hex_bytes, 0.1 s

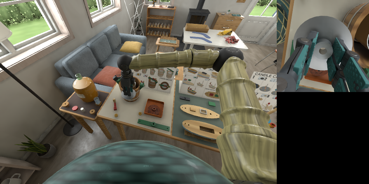R -71 544 478, 0 100 0, 27 0 96, 28. Base. Head 1 49. Camera 1538, 0 75 66, 100 0 0

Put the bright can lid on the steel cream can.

85090B748800800800FFF800800800800800
